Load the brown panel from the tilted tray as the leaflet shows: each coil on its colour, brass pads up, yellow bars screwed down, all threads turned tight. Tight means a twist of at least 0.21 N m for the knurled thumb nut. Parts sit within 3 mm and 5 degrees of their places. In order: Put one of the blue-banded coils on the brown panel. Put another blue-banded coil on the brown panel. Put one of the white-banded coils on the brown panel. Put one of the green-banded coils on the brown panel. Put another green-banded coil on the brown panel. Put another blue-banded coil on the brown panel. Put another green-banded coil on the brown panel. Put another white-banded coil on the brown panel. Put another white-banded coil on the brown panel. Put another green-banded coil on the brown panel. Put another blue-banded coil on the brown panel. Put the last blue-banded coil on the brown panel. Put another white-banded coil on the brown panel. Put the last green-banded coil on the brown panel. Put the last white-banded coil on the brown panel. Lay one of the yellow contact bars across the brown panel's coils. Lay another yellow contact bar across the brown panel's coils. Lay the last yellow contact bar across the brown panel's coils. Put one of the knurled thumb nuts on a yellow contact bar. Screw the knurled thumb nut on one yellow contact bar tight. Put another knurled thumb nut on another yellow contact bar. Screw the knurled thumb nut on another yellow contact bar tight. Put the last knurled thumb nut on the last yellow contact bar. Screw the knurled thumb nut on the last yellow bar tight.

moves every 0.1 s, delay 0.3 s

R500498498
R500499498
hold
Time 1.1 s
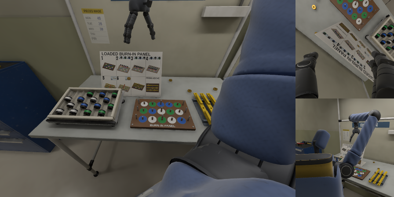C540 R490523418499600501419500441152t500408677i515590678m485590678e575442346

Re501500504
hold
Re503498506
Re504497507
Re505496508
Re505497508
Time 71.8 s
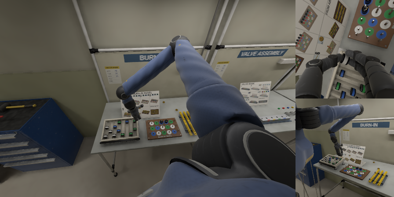C540 R479674403509591540534535413011t500482675i515510676m485520678e551533405

R500550498507503503500e482539504
R499543497507502503500m500489497
R500531496505501502500e499536501
R501519497503501502500e511531499
R501510498e517526497
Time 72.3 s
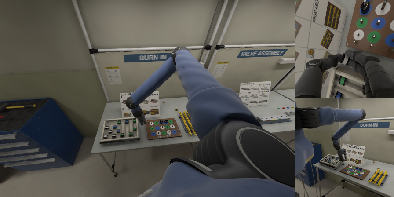C540 R486698405508586550526547416011t500482675i515510676m485520678e547553406

R500505499501500501500e515518498
hold
hold
hold
hold
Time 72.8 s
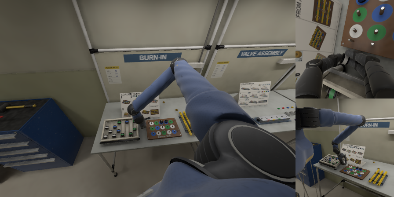C540 R486706405507584553524551417011t500482675i515510676m485520679e550563406

R499507498499500500500e513515498
R499514499498500500500e517524496
R500513499i500499500m500489496e513519497
R499507499t500505499m500491497
R499503498t500502500i500499500m500497499
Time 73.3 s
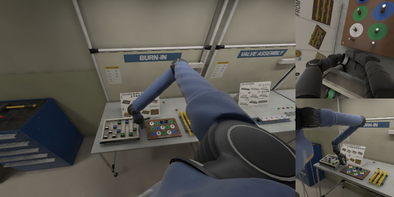C540 R486709405507585552524550417011t500482675i515510676m485520679e554568406

Rt500499500i500501500m500501500
Rt500498499i500503500m500503500
Rt500498499i500505500m500504500
hold
R499498497t500496500i500506500m500504500
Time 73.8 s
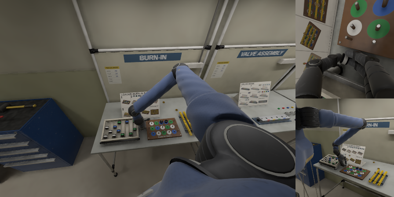C540 R485712406507585552524549416013t500480676i515510676m485521678e554571405

R497496489t500497501i500508502m500501500
R496495483499500500500t500495501i500510502m500502500
R496496487492500500500t500496501i500509502m500502500
R497497495486501502500t500495501i500507501m500503500
R498498502482500503500t500495501i500507501m500504500
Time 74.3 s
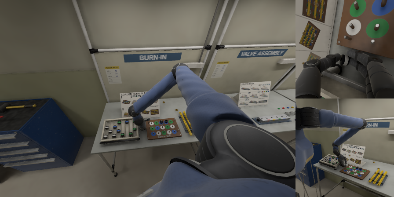C540 R485712403506585552524549416023t500476676i515519677m485525678e552571405

R499500506481500503500t500496500i500505500
R499501507481500503500t500495500i500506500m500505500
R498502507481500504500
R498503506481500504500t500497500
R499505504482500503500t500498500e511500498
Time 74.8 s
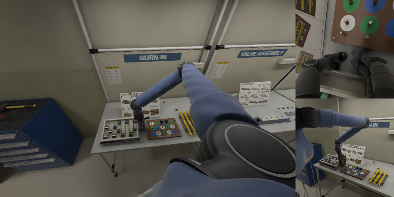C540 R483712402504596527523525406038t500469677i515529678m485529679e567567404

R500506501488500502500e505501499
R500500501495500501500e503502499
R500498499t500501500
hold
Rt500504500i500496500m500495499
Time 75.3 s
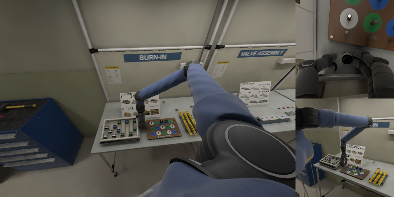C540 R483714404500600500522500403045t500465676i515533678m485533679e573567403

R499499497t500512500i500488500m500487499
R499500495t500512500i500488500
Rt500502500i500498500m500498500
Rt500503499i500498499m500497499
Rt500506497i500496498m500495498
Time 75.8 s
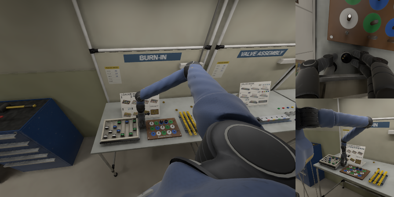C540 R483715403500600500522500403030t500473677i515526678m485525678e572567403

Rt500508497
Rt500508497i500494498m500493498
Rt500507498
R499496498
R500488498
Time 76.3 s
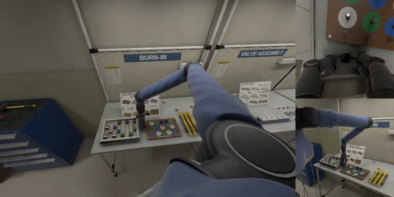C540 R483715403500600500522500403024t500476676i515523677m485523678e573567403

R502478499
R508468501
R516463503500501500500
R530467505500502500500t500508498m500493498e534483491
R540475508e543486487
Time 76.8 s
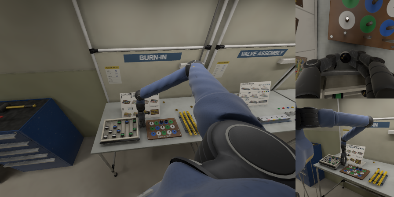C540 R484707403500600500522500403024t500476676i515523677m485523677e577563402

R546487510499501500500e542493485
R544498510499501500500e538497485
R529509507500501499500e522504491
R514515502e507508497
R504512499e500507500
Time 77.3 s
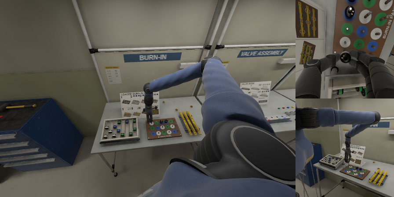C540 R504697408499600500520500402024t500476676i515523677m485523677e598557395

R500505499e500504500
R500502498e500503500
R500501498e501501500
Re500502500
R500500499
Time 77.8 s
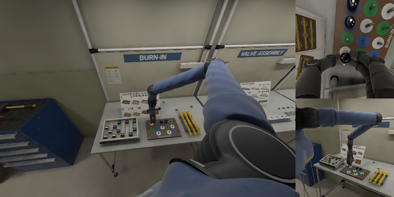C540 R508703409500600500519500402024t500476676i515523677m485523677e600559395

hold
hold
hold
hold
R499501498
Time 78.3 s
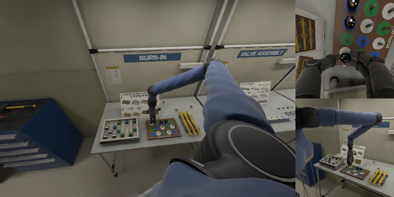C540 R508704409500600500520500402024t500476676i515523677m485523677e599560395

R498504498
R498509498
R499513498
R500512499
R500509499
R500506498
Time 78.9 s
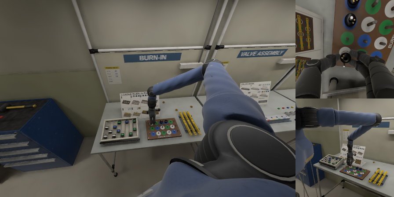C540 R507708409501600500520499402024t500476676i515522677m485523677e597562395

R500504498t500505499i500496500m500495499
Re498499501
Rt500505498i500496499
Rt500507498i500495499m500494499
Rt500508497i500494498m500493498
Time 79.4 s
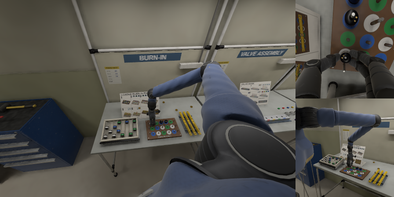C540 R507711409500600500519500402024t500476676i515523678m485523678e596563396

Rt500506498i500496499m500495499
Rt500502500i500499500m500498500
Rt500499500i500501500m500501500
Rt500498500i500502500m500502500
Rt500497500i500503500m500504500
Rm500503500
Ri500502500
Rt500499500i500502500
R500497499t500499500
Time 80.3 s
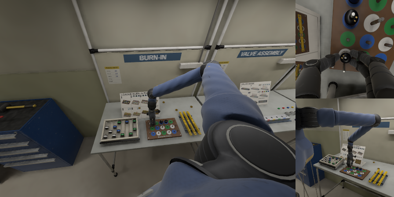C540 R508712409500600500519500402029t500473676i515525678m485526678e596563396

R499489499t500499500m500501500
R498480497500501501500t500499500
R492473493501504503500
R485472488503507504500t500502500i500497500m500497500
R473476480503508505500i500498500m500498500
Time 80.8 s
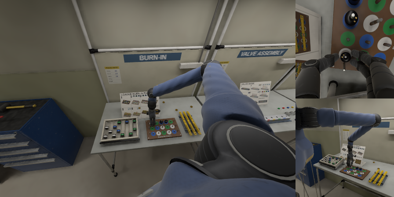C540 R507708409499600500519500402033t500472676i515527678m485527678e598561395

R465481475503509507500i500498500m500498500e494498502
R461485472503510507500t500503499i500498499m500498499
R461485472504510507500t500499500i500501500m500501500
R460484472504510507500t500503500i500498500m500498500
R462485472503510507500t500506498i500496499m500496499
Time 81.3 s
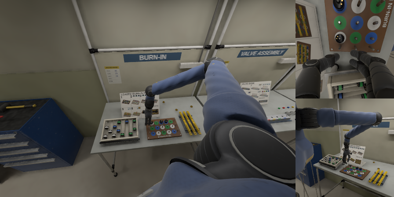C540 R492695399489599506503507400029t500474676i515525678m485525678e597558396

R463485473503510507500t500509497i500493498m500493498e480502507
R466486475503509507500t500498501i500501501m500501501e481500507
R472489479503506506500
R481494485502504504500t500494502
R491498492
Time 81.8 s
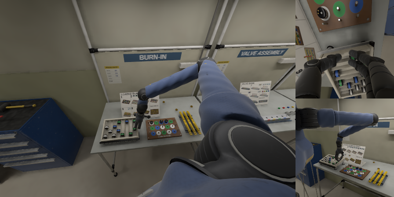C540 R472688385479596516483512402018t500480674i515520677m485521677e586560400

R498501497500501501500i500501500
R500502499
R500501499
R499500498
R499500498
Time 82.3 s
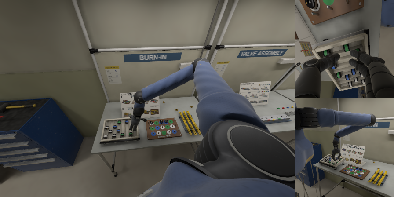C540 R468688382476595518479513403028t500474676i515524678m485524678e582561401

hold
hold
hold
R499505499
R497512499
R497514500
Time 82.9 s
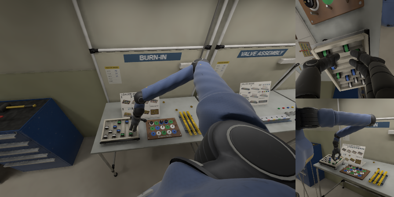C540 R467688382476595518479513403028t500474676i515524678m485524678e582562401

R499512501
R500508502
R500504502
R500500502
R499499504
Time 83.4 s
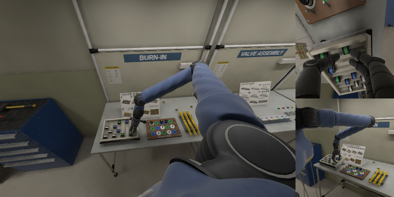C540 R467695383476595518479513403028t500474676i515524678m485524678e581566401

R499499504
R499499502
R499498497
R499497493
R499497493
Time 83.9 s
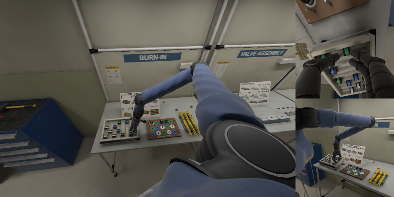C540 R466695385476595518479513403028t500474676i515525678m485524678e581566401

hold
R500498497e499496500
Re500496500
hold
hold
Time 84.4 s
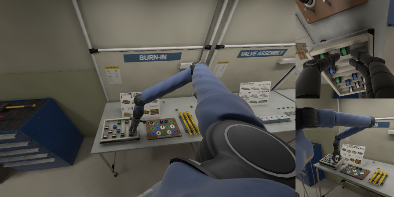C540 R466695383476595518479513403028t500474676i515525678m485524678e580565401

R499504501
R498509502t500504500i500496500m500495500
R498509502t500505500i500495500m500494500
R499506501i500495500m500494500
Rt500505500i500495500m500496500
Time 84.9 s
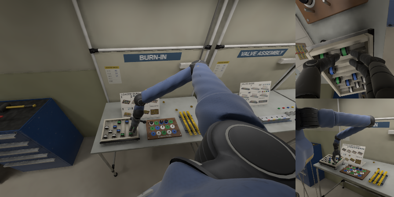C540 R466696384476595518479513403028t500474676i515525678m485524678e579566402

Rt500502499i500498499m500498499
Rt500505498i500496498m500496498
R500499498t500508496i500493497m500494497
Rt500508497
Ri500492498m500496499
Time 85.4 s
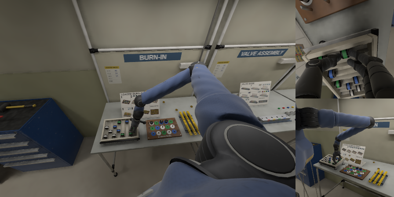C540 R466699384476595518479513403017t500480676i515520678m485517678e579567401

R500497498i500491497
R500489497
R501479494501500499500i500490497
R506471489504499498500
R514469484508497497500
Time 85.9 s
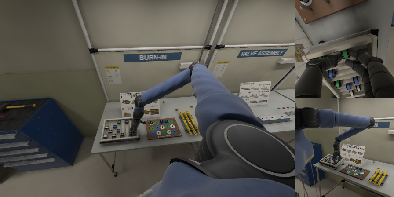C540 R466698384476595518479513403011t500482675i515521678m485511676e580566401

R527483480511495496500e508494498
R538503477513494496500e512504496
R542519478515494496500
R539527481515494496500
R528531486513495496500
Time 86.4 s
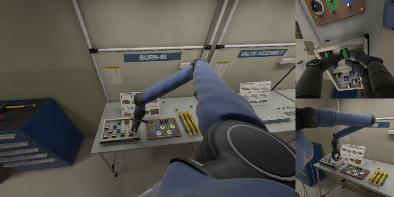C540 R475688378478593529485526405011t500482675i515521678m485511676e583563401

R517531490511496496500
R507524493508497497500e498521498
R501515495505498499500e502512497
R500507497
R501504497501500500500
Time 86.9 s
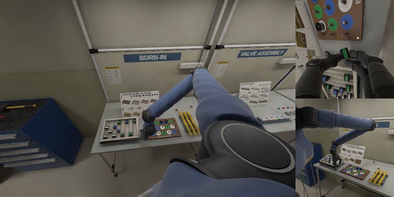C540 R490703371480586547496547412011t500482675i515521678m485511676e582577399

hold
hold
hold
hold
R498498498t500505499i500489496m500499500
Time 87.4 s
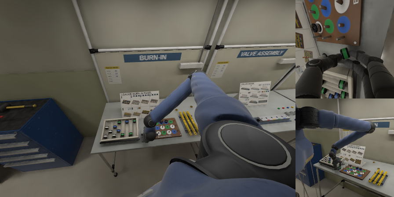C540 R490707371480584550497551414011t500482675i515521678m485511676e582579399

R497497498
hold
Rt500507498
hold
hold
R498505496501499501500e518507492
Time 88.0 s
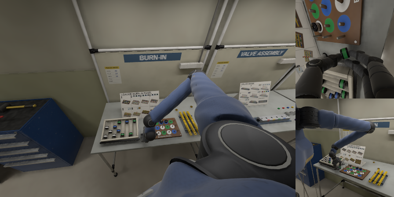C540 R490707371480584550497550414011t500482676i515520678m485510676e582579399

R497512496502499502500e529514488
R499511497e524511490
R498506498t500505498i500492497
R497502498t500502499i500497499
R498500498t500499500i500501500m500501500
Rt500498500i500502500m500502500
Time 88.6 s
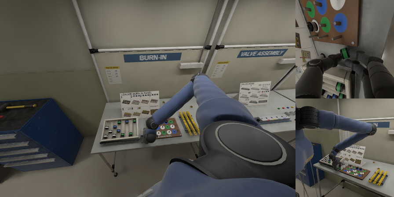C540 R489711371478583551496552415011t500482676i515520678m485510676e587585396

Rt500497500i500504500m500504500
Ri500503500
hold
Rt500499500i500498500m500506501
R499497497t500497500i500501500m500509502
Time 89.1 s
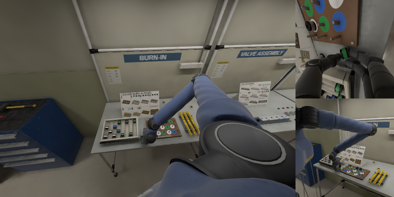C540 R489712371478583551497552415017t500479676i515523678m485512675e588585396

R503496490i500501500m500509502
R506495484499500500500t500495500i500503500m500508501
R505496488495500498500i500503500m500506501
R502497495491500496500
R501497500489500495500t500498500i500502500m500503500
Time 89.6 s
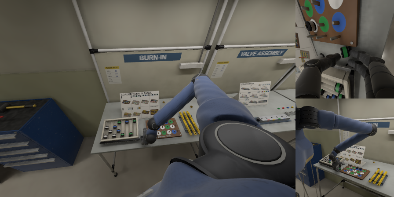C540 R491712368478583551497551414025t500475676i515524678m485522677e590585395

R500498503487501494500t500496500i500503500m500504500
R499500506484501492500t500498500i500502500m500502500
R499501508482500491500t500495500i500505500m500505500
R499501507481500491500
R500502506481501492500
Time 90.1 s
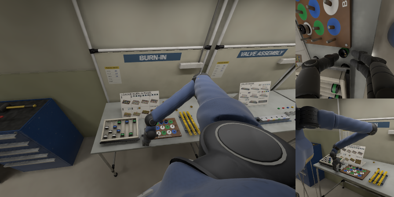C540 R492712367484593534500535406036t500470676i515528678m485528678e587581397

R500504504481501492500e491490505
R499503503487500494500
R499500501494500497500
hold
hold
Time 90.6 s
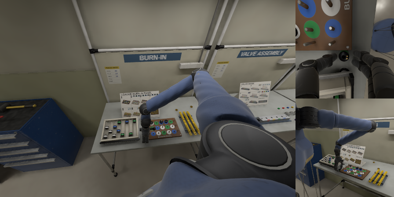C540 R492714370498600503502503400044t500466676i515533678m485532678e583575399

hold
hold
hold
R500500500
hold
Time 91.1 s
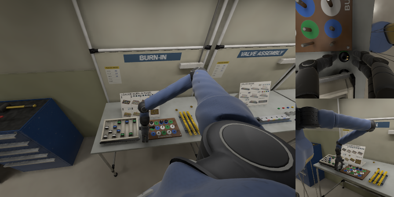C540 R492714370500600500502500400044t500466676i515533678m485532678e583575399

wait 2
R500499500t500505500i500494500m500495500
R501500502t500511500i500488500m500488500
Rt500511500i500488500
Rt500499500i500498499m500501500
Rt500498499i500496498m500503499
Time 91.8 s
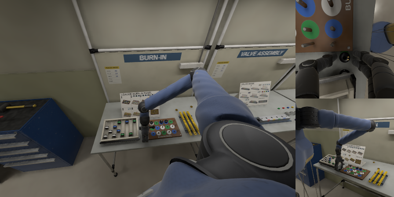C540 R493715370500600500503500400039t500469676i515531678m485530678e583575399

Rt500502498i500493497m500500498
Rt500506497i500491497m500497498
Rt500507498i500489497m500495499
hold
Rt500502500i500492499m500497500
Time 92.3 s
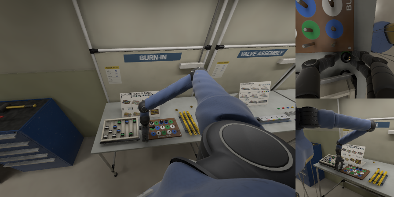C540 R493715371500600500502500400031t500475675i515531679m485525677e583575399

Rt500499500i500497500m500499500
Ri500501500m500501500
R500499500500505500500t500499500
R499499499500510500500
R499499498501512499500
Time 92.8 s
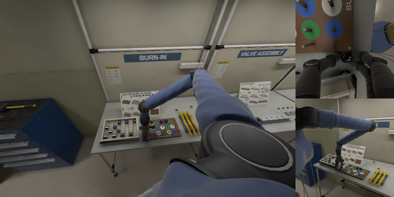C540 R493715371500600500502500400028t500477674i515531679m485524677e583575399

R498498497501511499500t500498500i500498500
R498498497500507500500i500498500
Ri500498500m500501500
Rt500497502m500502501
Rt500499502i500495500m500498501
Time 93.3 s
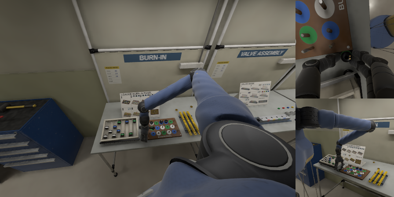C540 R492715371500600500485500401030t500475674i515531678m485525677e583577399

Rt500501502i500494500
Rt500503501i500494500m500496501
Rt500504500i500494499m500496500
Rt500502499i500498499m500499499
Rt500504498i500496498m500498499
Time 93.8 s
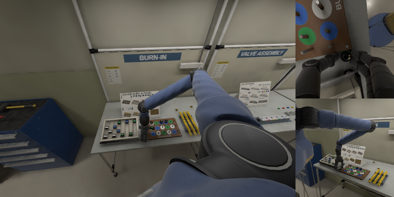C540 R492715371500600500484500401028t500474677i515526679m485524678e583577399

Rt500507497i500493497m500496498
Rt500508498i500492498
Rt500508498i500492498m500496499
hold
Ri500490497m500496499
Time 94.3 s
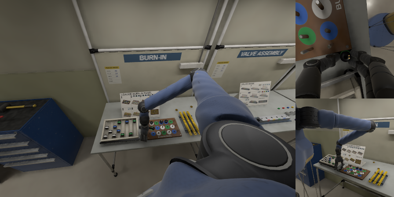C540 R492715371500600500484500401024t500476676i515525678m485520677e583577399

Rt500505498i500492498m500498499
hold
R500497499
R500489499i500493498m500498500
R501479499
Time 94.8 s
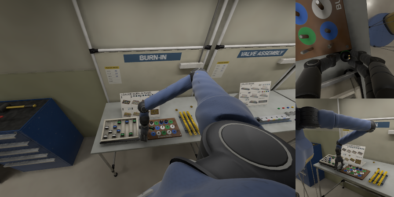C540 R492715371500600500484500401023t500476676i515525678m485520677e583577399

R503468503
R507462509e517477497
R515465520500499500500e526476493
R522473530t500507498i500492498m500497499e533480489
R528487537t500508498i500491498m500496499
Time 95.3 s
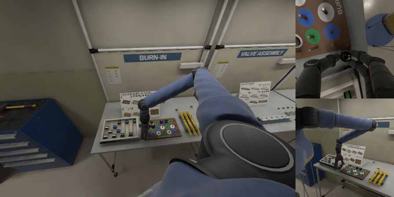C540 R493705372499600500484500401024t500476676i515525678m485520677e588570398

R530498540500499499500t500509497
R530505541t500507498m500497499
R529506540t500506498m500498499
R529506539501499500500t500507498i500491497m500497499e522496489
R527505536t500506498i500492497m500498499
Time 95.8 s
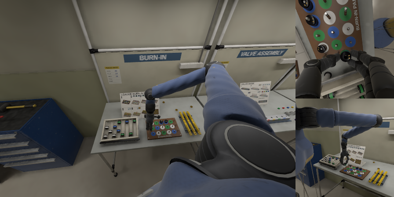C540 R506697391500600499486500401023t500477676i515525678m485520677e605564392

R521503528t500507498i500491497m500497499
R515502519i500492498
R508502509t500505498i500493498m500498499
R502502501
R499502498
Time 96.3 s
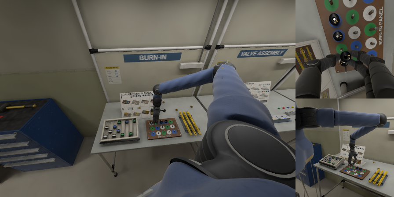C540 R519701410500600499487499401023t500476676i515524678m485520677e613563388

R499501498m500499500
R500500499
R500500499
hold
hold
